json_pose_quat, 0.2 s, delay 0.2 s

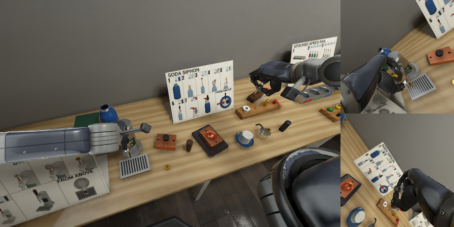R 421 -458 376, 27 -20 -94, 94 27 21, 9, tips 18 30 106, 18 62 108, 6 45 64, -10 42 58, -22 41 52. L 450 54 213, 0 1 -100, -100 1 0, 41, tips 15 -19 124, 24 -74 125, 6 -74 125, -10 -40 63, -22 -39 58. Base. Head -17 49. Camera 108 -25 725, 63 -20 -75, -30 -95 0
{"right": {"position": [0.421, -0.458, 0.376], "rotation": [0.171, 0.603, 0.779, 0.002], "gripper": 0.009, "thumb": [0.018, 0.030, 0.106], "index": [0.018, 0.062, 0.108], "middle": [0.006, 0.045, 0.064], "ring": [-0.010, 0.042, 0.058], "little": [-0.022, 0.041, 0.052]}, "left": {"position": [0.450, 0.054, 0.213], "rotation": [0.003, -0.705, 0.710, 0.001], "gripper": 0.041, "thumb": [0.015, -0.019, 0.124], "index": [0.024, -0.074, 0.125], "middle": [0.006, -0.074, 0.125], "ring": [-0.010, -0.040, 0.063], "little": [-0.022, -0.039, 0.058]}, "base": [0.000, 0.000, 0.000], "head": [-0.302, 0.849]}

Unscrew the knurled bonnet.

{"right": {"gripper": 0.005, "thumb": [0.017, 0.031, 0.105], "index": [0.019, 0.057, 0.106], "little": [-0.021, 0.041, 0.052]}, "left": {"position": [0.449, 0.055, 0.213], "rotation": [-0.001, -0.421, 0.907, 0.002], "thumb": [0.015, -0.018, 0.125], "index": [0.024, -0.075, 0.125], "ring": [-0.010, -0.040, 0.066], "little": [-0.021, -0.039, 0.059]}, "head": [-0.299, 0.848]}
